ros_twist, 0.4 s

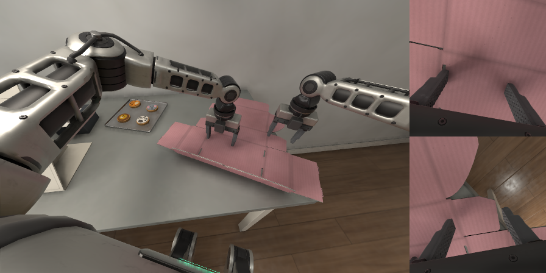R 532 -173 34, 1 4 -100, -13 -99 -5, 76. L 477 50 15, 0 0 -100, -15 -99 0, 90. Base. Head 15 48. Camera 115 20 418, 65 17 -74, 25 -97 0

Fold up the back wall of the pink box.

right_twist: {linear: {x: 0.000, y: 0.001, z: -0.041}, angular: {x: 0.22, y: -0.03, z: 0.00}}
right_gripper: {position: 0.076}
left_twist: {linear: {x: 0.000, y: 0.000, z: 0.000}, angular: {x: 0.00, y: 0.00, z: 0.00}}
left_gripper: {position: 0.090}
cmd_vel: {linear: {x: 0.000, y: 0.000}, angular: {z: 0.000}}
head: {pan: 0.00, tilt: 0.00}
